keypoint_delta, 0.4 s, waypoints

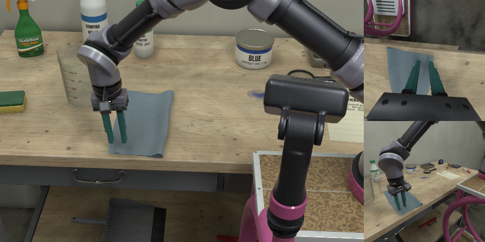R -154 871 1061, 9 100 0, -99 9 6, 22. Camera 1809, 0 61 79, 100 -1 0

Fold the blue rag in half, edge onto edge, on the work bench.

R529386502526498497475503500
